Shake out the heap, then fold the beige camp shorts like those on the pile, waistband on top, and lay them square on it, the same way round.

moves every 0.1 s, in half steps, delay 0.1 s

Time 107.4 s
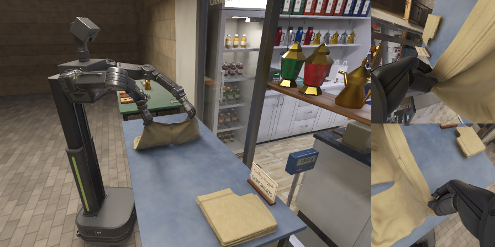C526 R441646550478587544567546442000t517543601i519552607m503543604r489540602l477542592e422558481 L514647576541588523465492594000t514458601i519448606m505452605r489458602l477456592e432578628

hold
hold
hold
hold
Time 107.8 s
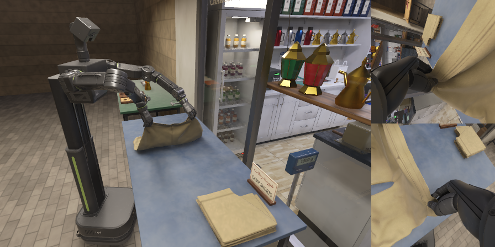C526 R441647548479587544567546442000t517543601i519552607m503543604r489540602l477542592e421559480 L514647575542588522465493594000t514458601i519448606m505452605r489458602l477456592e432579627

hold
R498498500
Re500502500 Le502504496
Re498504500 Le502506496
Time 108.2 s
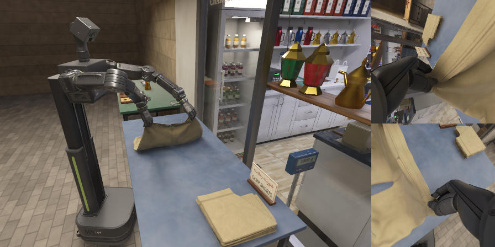C526 R441647548479587544567546442000t517543601i519552607m503543604r489540602l477542592e421559480 L514647575542588522465493594000t514458601i519448606m505452605r489458602l477456592e432579627

Re498506498 L496496500e502508498
R498496500e496508496 Le502510500
Re494510494 Le502512502
Re494512494 L496496500e502516504
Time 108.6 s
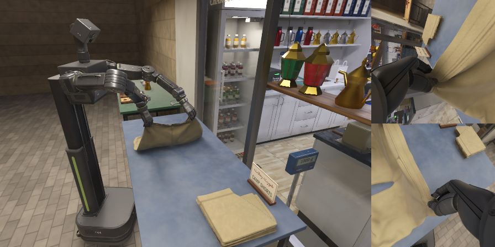C526 R441647548479587544567546442000t517543601i519552607m503543604r489540602l477542592e421559480 L514647575542588522465493593000t514458601i519448606m505452605r489458602l477456592e432580627

Re492514492 Le500518506
Re492516492 Le500520506
Re490518492 Le500522506
Re488522491 Le500524506
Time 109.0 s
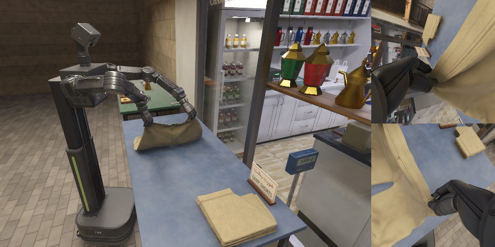C526 R441647548479587544567546442000t517543601i519552607m503543604r489540602l477542592e420561479 L514647575542588522465493594000t514458601i519448606m505452605r489458602l477456592e432582628

Re488524491 L496496500e500528506
Re488524491 Le500528506
Re488524491 Le500528504
Re488524493 Le500528504
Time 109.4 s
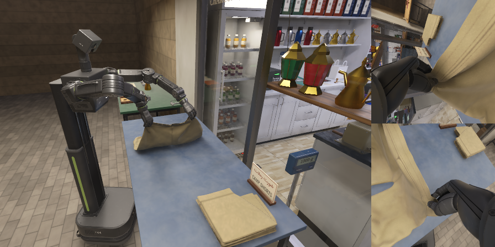C526 R441647548479587544567546442000t517543601i519552607m503543604r489540602l477542592e418564477 L514647575542588522465493594000t514458601i519448606m505452605r489458602l477456592e432585630

Re486526493 Le498530502
Re486528493 Le498532502
Re486530493 Le498532502
Re486530493 Le498532500
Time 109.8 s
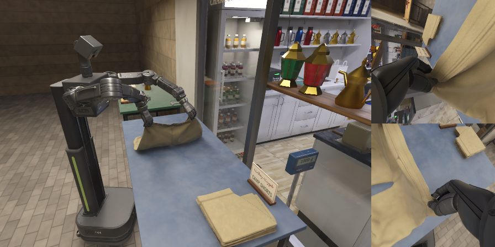C526 R441647548479587544567546442000t517543601i519552607m503543604r489540602l477542592e416568476 L514647575542588522465493593000t514458601i519448606m505452605r489458602l477456592e432589631

Re486530493 Le498532498
Re486532493 Le498534498
Re486532495 Le498534498
Re486532495 Le498534496
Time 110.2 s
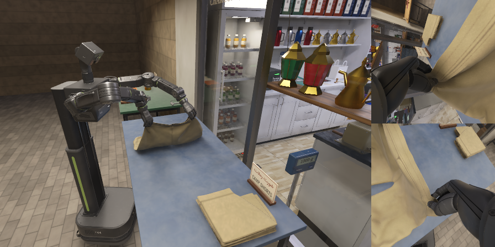C526 R441647548479587544567546442000t517543601i519552607m503543604r489540602l477542592e413572475 L514647575542588522465493594000t514458601i519448606m505452605r489458602l477456592e431593632

Re486534495 Le498534496
Re486534495 Le498534494
Re486536497 L496500500e498534494
Re486534497 Le498534492
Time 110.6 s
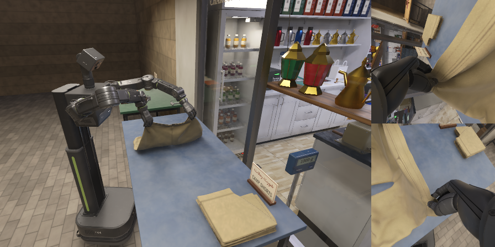C526 R441647548479587544567546442000t517543601i519552607m503543604r489540602l477542592e411577474 L514647575542588522465493594000t514458601i519448606m505452605r489458602l477456592e431598632

R496500500e488532499 Le498532492
Re492526498 Le500526492
Re494522500 Le500522492
hold
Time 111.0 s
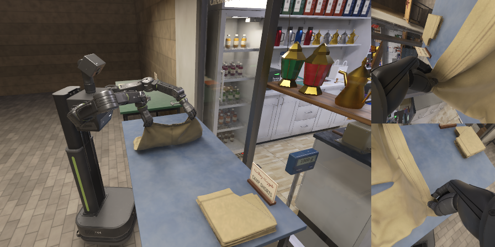C526 R441647548479587544567546442000t517543601i519552607m503543604r489540602l477542592e409582473 L514647575542588522465493593000t514458601i519448606m505452605r489458602l477456592e430602632

R498500500e498514500 Le502516494
hold
hold
hold
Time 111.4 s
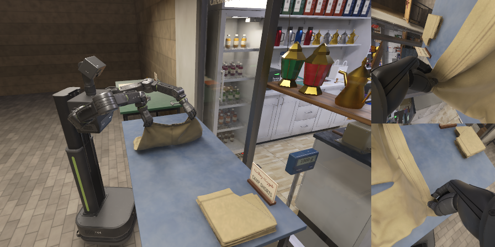C526 R441647548479587544567546442000t517543601i519552607m503543604r489540602l477542592e408584473 L514647575542588522465493594000t514458601i519448606m505452605r489458602l477456592e430604632

hold
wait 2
R496500502 L496500502 B500499500
R496500504 L496500506 B501498500
R494500506 L494500508 B501497500
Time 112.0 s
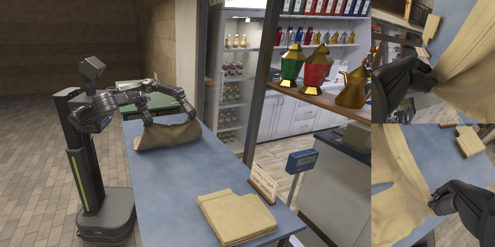C526 R441647548479587544567546442000t517543601i519552607m503543604r489540602l477542592e408584473 L514647575542588522465493594000t514458601i519448606m505452605r489458602l477456592e430604632

R494500508 L494498510 B502496500
R493498512 L493498512 B502495500
R491498514 L491498514 B503494500
R491498518 L491498516 B503493500
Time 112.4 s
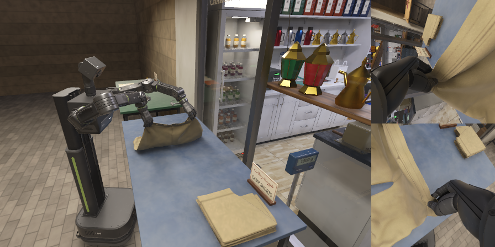C526 R441647548479587544567546442000t517543601i519552607m503543604r489540602l477542592e409584472 L514647575542588522465493594000t514458601i519448606m505452605r489458602l477456592e430604632

R491498520 L489498521 B503492500
R489498523 L489498523 B503491500
R487498525 L487498525 B504491500
R487500527 L487498527 B504490500
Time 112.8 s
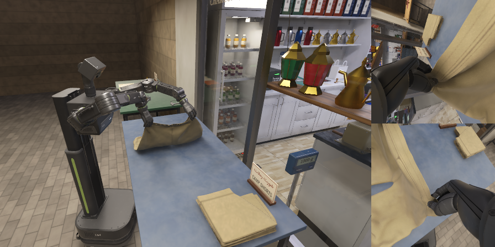C526 R441647548479587544567546442000t517543601i519552607m503543604r489540602l477542592e411583471 L514647574542588522465493594000t514458601i519448606m505452605r489458602l477456592e430604632

R487500529 L487500531 B504489500
R487500531 L486500533 B505488500
R484498533 L484498533 B505487500
R486498535 L484498535 B505487500
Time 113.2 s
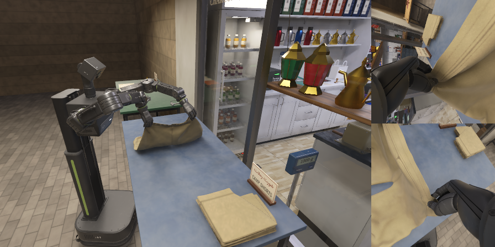C526 R441647548479587544567546442000t517543601i519552607m503543604r489540602l477542592e414582471 L514647574542588522465493594000t514458601i519448606m505452605r489458602l477456592e431604632

R484498537 L484498537e487496529 B506486500
R484498539 L482498539 B506486499
R484500539 L484498541 B506485500
R482500539e508492540 L484498539 B506485500
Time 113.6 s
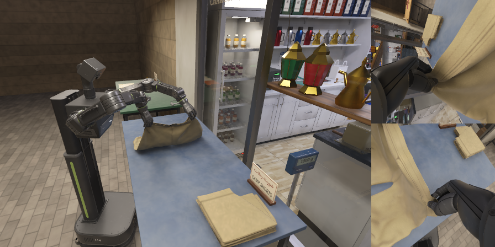C526 R442647548479587544567546442000t517543601i519552607m503543604r489540602l477542592e418581470 L515648574542588522466493594000t514458601i519448606m505452605r489458602l477456592e430604631

R480498541e508492542 L482498541 B506484500
R482498543e508492544 L482498543 B506484499
R482498543e508494544 L480498543 B507484500
R482498543 L480498543 B507484500
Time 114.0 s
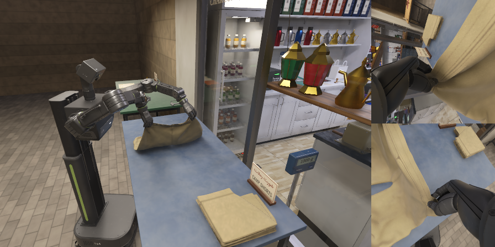C526 R441647547479587544567546442000t517543601i519552607m503543604r489540602l477542592e422580469 L515647574542588522465493594000t514458601i519448606m505452605r489458602l477456592e430604630

R482500545 L482498545 B507484500
R480498545 L482498545 B507484500
R480498543 L480496543 B507483500
R480498543 L480498543 B506483500
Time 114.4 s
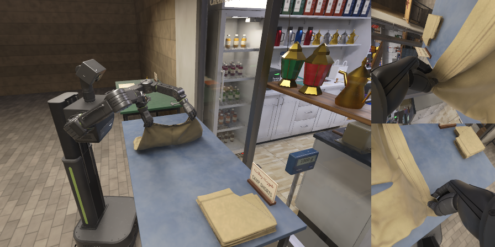C526 R442647548479587544567546442000t517543601i519552607m503543604r489540602l477542592e425579469 L515647574542588522465493594000t514458601i519448606m505452605r489458602l477456592e429604629

R480498541 L480498543 B506484500
R480498543 L480496541 B506484500
R482498543 L482498543e479502525 B507484500
R482500541 L482498541e481500523 B506485500
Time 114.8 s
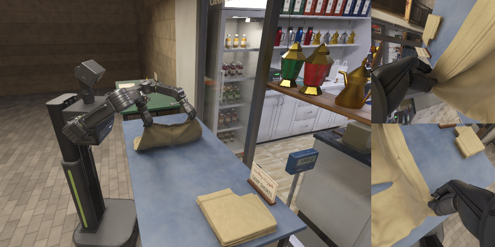C526 R441647548479587544567546442000t517543601i519552607m503543604r489540602l477542592e428579469 L514647574542588522465493594000t514458601i519448606m505452605r489458602l477456592e428605627

R482498539 L484498539 B506485500
R482498539 L482498541 B506485499
R482498537 L482498539 B506486500
R484500535 L484498535 B505487500
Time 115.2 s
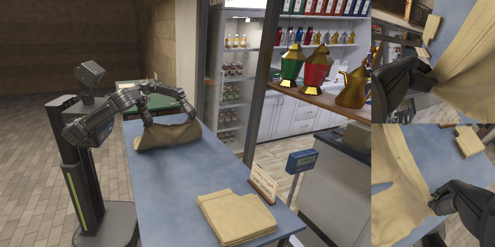C526 R441647548479587544567546442000t517543601i519552607m503543604r489540602l477542592e431579469 L514647574542588522466493594000t514458601i519448606m505452605r489458602l477456592e426606625

R486498535 L486498537 B505487500
R484498535 L484498533 B505487500
R486498531 L486498531 B505488500
R485498529 L487498527 B505489500
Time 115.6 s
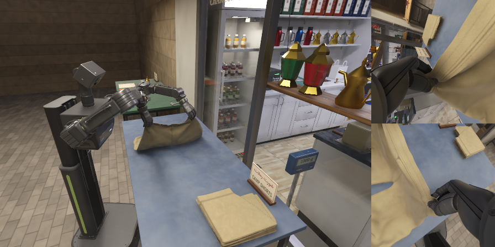C526 R441647548479587544567546442000t517543601i519552607m503543604r489540602l477542592e432579469 L514647574542588522466493594000t514458601i519448606m505452605r489458602l477456592e425607623

R487498527 L487498527 B504490500
R489498525 L487498525 B504491500
R489498523 L487498523 B503492500
R489498519e495500522 L489496521 B503493500
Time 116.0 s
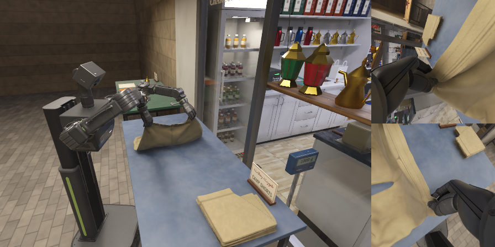C526 R441647548479587544567546442000t517543601i519552607m503543604r489540602l477542592e434580469 L514648574542588522466493594000t514458601i519448606m505452605r489458602l477456592e424608621

R491498516e495498520 L491498516 B503494500
R491498514 L493498514 B502494500
R493500512 L493498512 B502495500
R492498508 L492498508 B501496500
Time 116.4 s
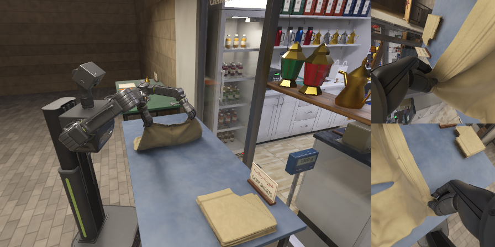C526 R441647549479587544567546442000t517543601i519552607m503543604r489540602l477542592e434579470 L514648575542588522466493594000t514458601i519448606m505452605r489458602l477456592e423608620

L494496506 B501498499
R496498504 B501499500
hold
R498500500 L498498500
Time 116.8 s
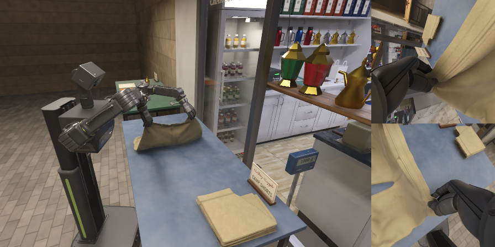C526 R441647549479587544567546442000t517543601i519552607m503543604r489540602l477542592e434579470 L514647575542588522466493594000t514458601i519448606m505452605r489458602l477456592e423609619

hold
R496498496
hold
hold
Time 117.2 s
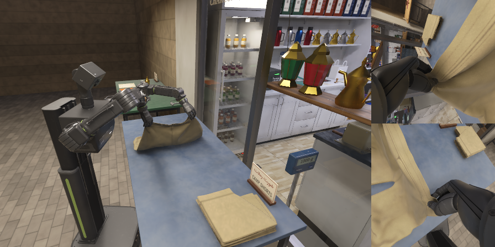C526 R441647549479587544567546442000t517543601i519552607m503543604r489540602l477542592e434579470 L514647575542588522466493594000t514458601i519448606m505452605r489458602l477456592e423609619

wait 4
R507514472 L505514474
R515532447e524524457 L515532449
R522548427e535538436 L522548427
R526556419e529532434 L526556419
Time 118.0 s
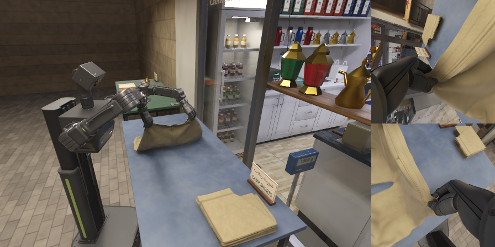C526 R442649547479587544567546442000t517543601i519552607m503543604r489540602l477542592e435580468 L515649573542588522466493594000t514458601i519448606m505452605r489458602l477456592e424609618

R526558417e521524437 L526558417
R524560419e515520439 L524558419
R524558421e513522439 L524558421
R524560421e513526439 L524560421
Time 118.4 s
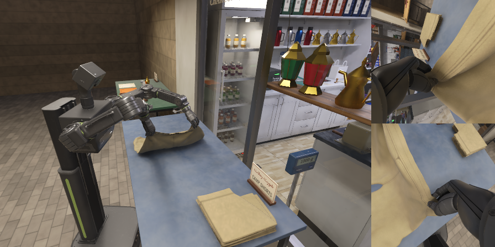C526 R446658534479587545567546442000t517543601i519552607m503543604r489540602l477542592e439584457 L519658561542588523465492594000t514458601i519448606m505452605r489458602l477456592e432610611

R526562421498502502500e515536439 L526562421
R526564419498504504500e517546435 L526564419
R526568419498504504500e515550435 L526566419
R526570419498504504500e511548437 L524568419
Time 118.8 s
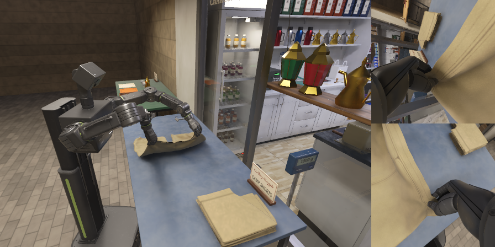C526 R451668522478587544566546441000t517543601i519552607m503543604r489540602l477542592e441589447 L524668549542588522465492594000t514458601i519448606m505452605r489458602l477456592e439613603

R524572419498504504500e505544442 L524570419
R524572421498506506500e503542444 L524570419
R522570423498506506500 L524570423
R522568425498506506500 L522566425
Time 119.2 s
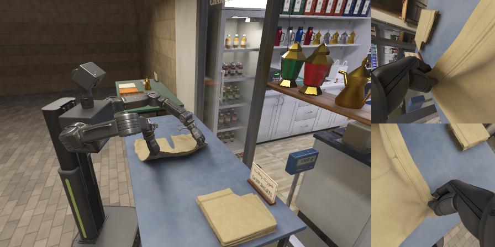C526 R455677511477587544564548440000t517543601i519552607m503543604r489540602l477542592e443596438 L528678538541588522465492594000t514458601i519448606m505452605r489458602l477456592e446618592

R520564429496504504500 L521562431
R519558435496504504500 L519556437
R517552443498504504500 L517550443502498500500
R517546447498504504500 L515546447504496502500
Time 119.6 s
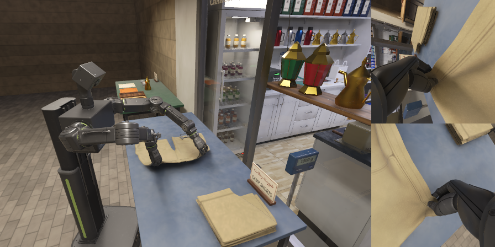C526 R459689499475586544561549438000t517543601i519552607m503543604r489540602l477542592e442602430 L532690525541588522466492594000t514458601i519448606m505452605r489458602l477456592e451625580

R516542451500504504500 L514542451504494504500
R514540455500504504500 L514538453506494504500
R512536457500504504500 L512536457506494504500
R510534461500504504500e492540468 L512532461506494504500
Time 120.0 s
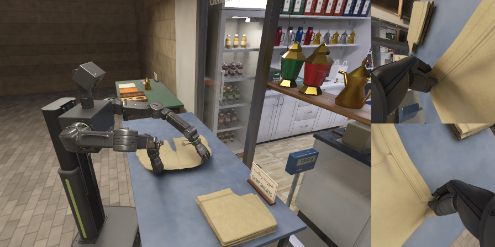C526 R461696492474586544559550436000t517543601i519552607m503543604r489540602l477542592e442607425 L535696518539588525464490593000t514458601i519448606m505452605r489458602l477456592e452631568

R510530465500504504500 L510530465506494504500
R508528470500502504500 L506524470506494504500
R505518478 L503516480
L497508488502496502500
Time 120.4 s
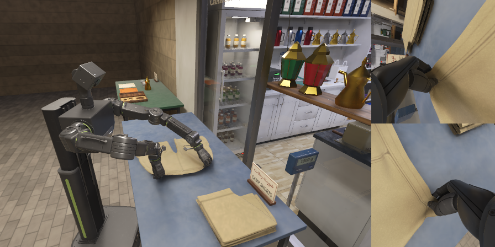C526 R464702485473585545556552435000t517543601i519552607m503543604r489540602l477542592e440612420 L537702512536589530461486591000t514458601i519448606m505452605r489458602l477456592e452636555

hold
R498500500
L496498502
hold
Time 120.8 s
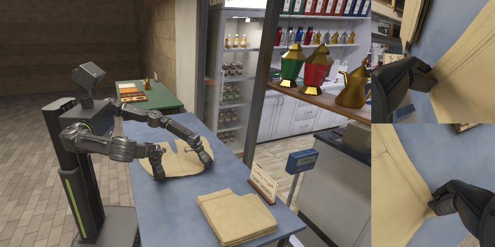C526 R464703484472585545556552436000t517543601i519552607m503543604r489540602l477542592e440613419 L538703510534589531459484590000t514458601i519448606m505452605r489458602l477456592e451638550

hold
hold
R498500498 L496500500
R500500496t501521487i498476490m501494497r500502500l500502500 L496504498t503479486i497522490m499509495r500498500l499499500
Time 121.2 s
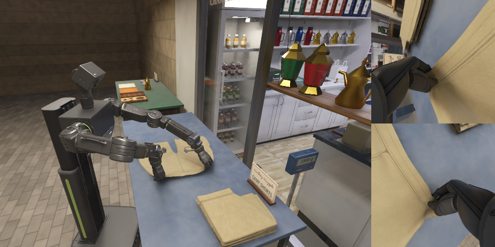C526 R464703484472585545556552435000t517543601i519552607m503543604r489540602l477542592e440613419 L538704510534589531459484590000t514458601i519448606m505452605r489458602l477456592e451638550

Rt498499499i498491496m500504500r500510501l499510501 Lt500500499i498508497m499500499r500493500l500494500
R500498496t496484503i500501498m500510501r500513500l500512500 L496502498t499516503i498498499m499494500r500488500l500489500
Rt496480504i501502498m500512501r500511500l500511499 L496500498t499519504i498497499m500493500r500492499
R498498498t496481504m500510501 Lt499519503i499496499m500494500r500493500l500493500
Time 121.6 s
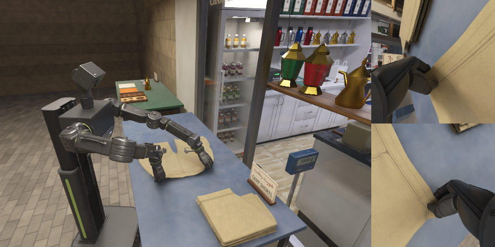C526 R464703483472585545556552436000t516539601i517552606m504548604r489549603l476550593e440613419 L538704510534589531459484590000t513462601i519449606m504450605r489452602l477450592e451639548

Rt498491501m500503500 Lt499508501m500497500
Rt500497500i500502500m500502500r500503500l500503500 Ll500497500
Rt501498500i500504501m500502500r500504500l501504500 Lt500502500i500496500m500497500r500495500l500495500
Lr500496500
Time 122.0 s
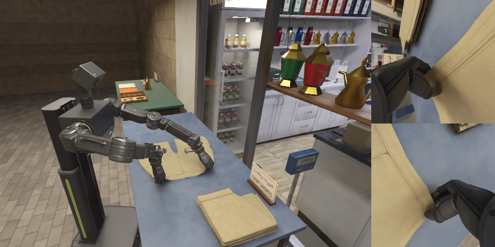C526 R464703483472585545556552435022t512522604i518555605m504556605r489556603l476557592e440613419 L538705510534589531459484590021t512478604i518445605m503444605r489445602l477443592e450640546

Rt500499500l500502500
Rt500498500i500502500m500502500r500503500l500503500 Lt500502500i500498500m500497500r500498500l500498500
Rt500496500i500504500m500504500r500504500l500504500 Lt500504500i500496500m500495500r500496500l500496500
R500498500 Lt500504500m500496500
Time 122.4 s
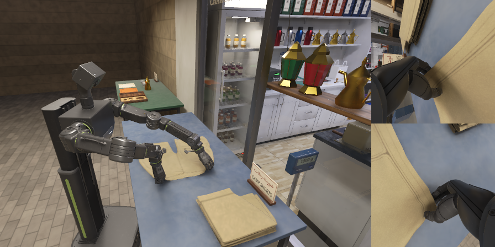C526 R464703483472585545556552435026t513520604i518559606m504558605r489559603l477560592e440613419 L538705510535589531459484590026t512480604i518441605m503441605r489441602l477439592e450640546

Rt500498500 L494498500
Rt500498500m500502500r500502499l500502500 Lt500503500i500498500m500498500r500498500l500498500
Rt500496500i500504500m500504500r500504499l500504500 Lt500505500i500496500m500496500r500496500l500496500
R498498496t500498500i500502500m500502500r500502500l500502500 L494496500t500503500i500498500m500498500r500497500l500498500
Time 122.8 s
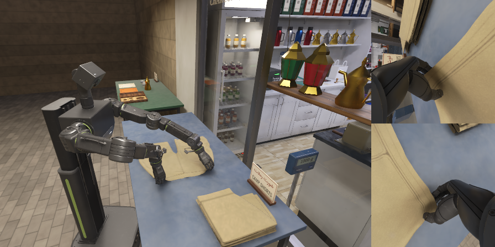C526 R464703483472585545556552435034t513516605i518562606m504563605r489563602l477564592e440613419 L538705510535589531459484590035t512484604i518437605m503436605r489436602l477435592e450640546

R501496490t500496500i500504500m500504500r500504500l500504500 L496492494496500496500t500504500i500496500m500496500r500496500l500496500
R505492482t500498500i500501500m500502500r500502500l500502500 L497486488492500492500i500498500m500498500
R508484470t500496500i500503500m500503500r500504500l500504500 L497478480490500491500t501503500i500496500m500497500r500497500l500496500
R512476459t500498500r500502500l500502500 L499470476488500491500i500498500l500498500
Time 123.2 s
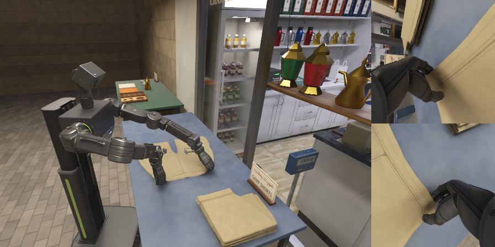C526 R465703481472585545556552436041t512513605i518566606m503566605r489567602l477568592e439613418 L539704508536589529459487590043t512489604i518433605m503433605r489432602l477430592e450639547

R516468451t500497500i500503500m500503500r500503500l500503500 L497464474488500491500t500503500i500497500m500497500r500497500l500498500
R516464451m500502500 L493458478488498491500
R516456455496492498500t500496500i500504500m500504500r500503500l500503500 L487450485488490497500t500504500i500497500m500497500r500497500l500499500e512458533
R514446459492486494500t500498500i500502500m500502500e474486467 L482442493488482501500t500502500l500498500e514442533
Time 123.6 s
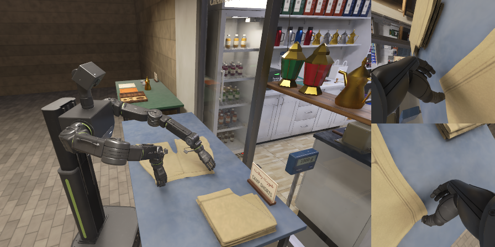C526 R468698474472585545556553436047t512510605i518569606m503569605r489570602l477572592e436611412 L539699504541588524458495591049t513492604i518430605m503430605r489429602l477427592e452637551

R512434463488478493500t500496500i500504500m500504500r500504500 L474432499488476507500t500504500i500496500m500496500r500496500
R512422465488476491500l500502500 L466422502488474509500t500502500i500498500m500498500r500498500l500498500
R510414467486474491500t500495500i500504500m500504500r501504500l500504499 L458414502491474510500t500504500i500496500m500496500r500496500l500497499
R510410469486474491500 L454412504491472510500t500502500i500498500m500498500r500498500
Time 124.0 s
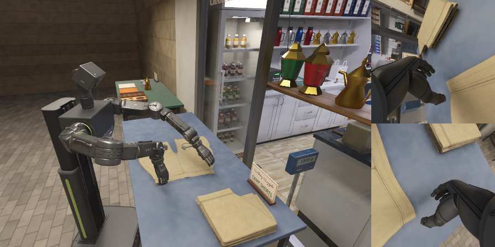C526 R470688467471588537564547439055t512506605i518573606m503573605r489574602l477575592e431607407 L536688503536591523448499585056t513495604i518426605m503426605r489426602l477425592e453626557

R509414474486472491500t500495500i500504500m500504500r500504500l500503499 L452414506491472510500t500504500i500496500m500496500r500496500l499496499
R507422476488472491500 L450420507490472508500t500502500i500498500m500498500r500498500l499498499e494430532
R507432478489472489500i499503500m500503500r500503500l500504499 L448428511488472509500t500503500i500497500m500497500r500497500l500497499e490432535
R505442478491474488500t500498500i499502500m500502500r500502500 L447436513488474507500l500498499
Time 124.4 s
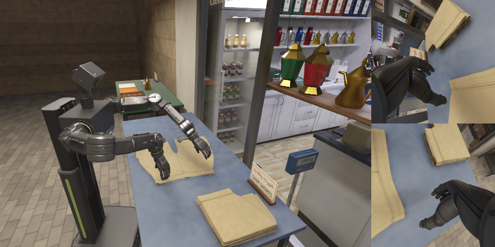C526 R472675462471592526575539446064t512501605i518578606m503578605r489578602l477579590e427601404 L528676504528593523436500577063t512498604i518422605m503423605r489422602l477421590e453614564

R503446478493474486500l500502499 L443442519486476505500t500502500m500498500
R501450478495474486500t500498500i500502500m500502500r500502500 L441444525488476505500t500502500i500498500m500498500r500498500l500499500
R499450478495472486500 L438446531486476505500i500499500
R497452478495472486500m500502500r500502500l500503499e467484478 L434446537486476505500t500502500i500498500m500498500l500499500
